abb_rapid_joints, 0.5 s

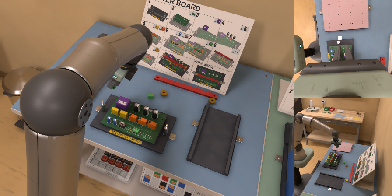R joints 5 13 9 102 23 66 82, 502 106 131, -1 39 -92, 100 3 0, 12. Torso joints 410. Base. Camera -12 -209 760, 61 22 -76, 40 -91 6
MoveAbsJ [5.1,13.5,8.8,102.0,22.8,65.9,81.9], vmax, fine, tool0;
g_MoveTo 12.0;
Set_torso [410.0];
Set_base [0.0,0.0,0.0];

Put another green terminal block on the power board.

MoveAbsJ [13.3,10.6,4.4,113.8,24.2,62.5,66.6], vmax, fine, tool0;
g_MoveTo 0.0;
Set_base [0.0,0.2,0.0];
